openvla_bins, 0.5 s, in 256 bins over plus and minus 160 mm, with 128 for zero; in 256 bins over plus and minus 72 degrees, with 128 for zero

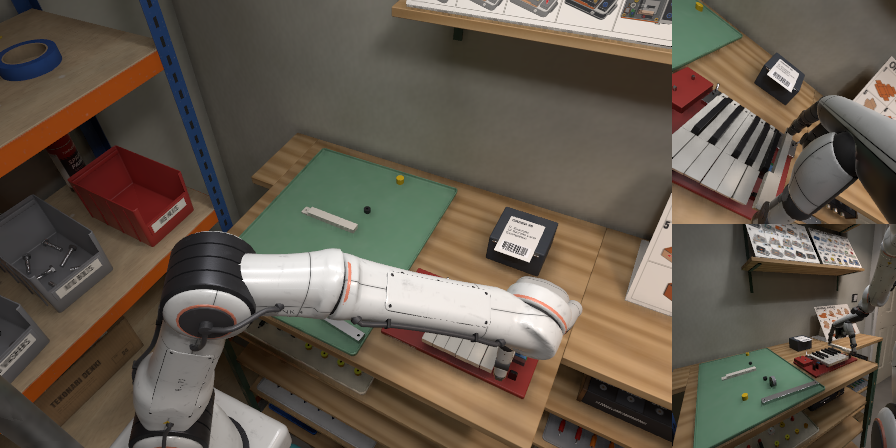R 333 209 937, 9 68 73, 53 -65 54, 94, tips 22 -12 176, 20 143 177, 9 64 89, -15 61 79, -31 60 72. Base. Camera 1801, -9 -69 -71

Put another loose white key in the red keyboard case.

126 127 129 128 128 128 147 127 128 129 128 128 128 128 128 128 128 128 128 128 128 128 128 128 128
